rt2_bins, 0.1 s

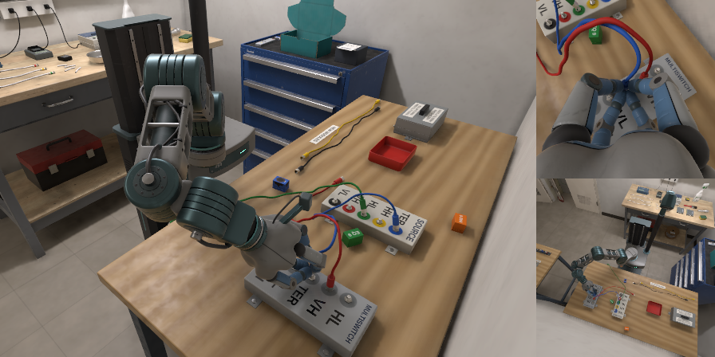R 618 -220 77, 32 58 -75, 34 -81 -47, 8, tips 0 -17 156, 18 0 156, 0 9 158, -7 0 158. Base. Camera 817 -604 583, -49 64 -58, 78 62 2

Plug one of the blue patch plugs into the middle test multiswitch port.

0 128 128 124 126 129 127 255 128 128 128 128 128 128 128 128 128 128 128 128 128 128 128
